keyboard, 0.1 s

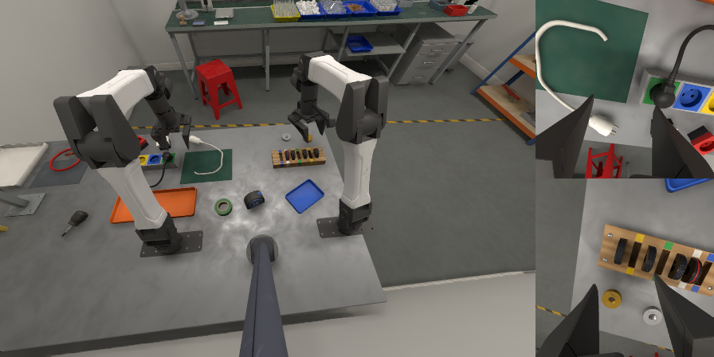R 183 516 502, 13 99 -12, -85 5 -53, 71. L -348 529 457, -2 100 0, -99 -2 -10, 75. Camera 630, 0 86 51, 100 0 0

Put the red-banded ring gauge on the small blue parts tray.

R> a7 f2 s3 k1 q4 l1 x4
